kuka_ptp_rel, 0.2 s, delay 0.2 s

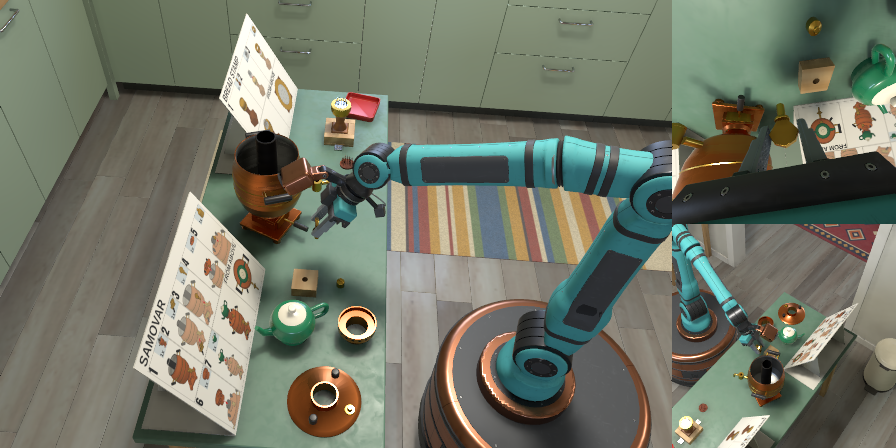R joints 13 -9 119 20 40 -35, 658 -87 142, 55 10 -83, -18 98 1, 37. Base. Camera 550 828 1194, 5 -66 -75, -99 -11 4

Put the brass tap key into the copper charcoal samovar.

PTP_REL {A1 4.52, A2 2.23, A3 -4.01, A4 2.81, A5 5.07, A6 -7.63}
GRIP(27.2)
